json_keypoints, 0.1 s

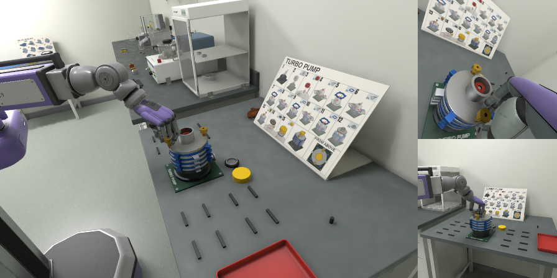R 542 -376 155, -1 0 -100, 69 -73 0, 20, tips 15 29 122, 24 64 123, 7 64 123, -9 32 79, -18 32 70. Base. Camera 359 -954 516, 41 73 -54, 83 -55 -11
{"arm": {"points": [543.8, -375.9, 274.6, 528.6, -361.8, 154.7, 556.2, -391.1, 154.5], "thumb": [15.1, 28.9, 122.2], "index": [23.6, 64.4, 123.1], "middle": [6.7, 63.9, 123.4], "ring": [-8.7, 31.5, 78.5], "little": [-18.2, 32.4, 70.1]}, "base": [0.0, 0.0, 0.000]}

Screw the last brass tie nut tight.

{"arm": {"points": [543.8, -376.3, 275.5, 536.3, -367.1, 155.5, 550.2, -385.7, 155.5], "thumb": [16.7, 44.9, 116.3], "index": [22.1, 54.4, 121.1], "middle": [5.7, 56.0, 119.9], "ring": [-8.7, 30.5, 75.5], "little": [-17.2, 31.9, 68.6]}, "base": [0.0, 0.1, 0.000]}
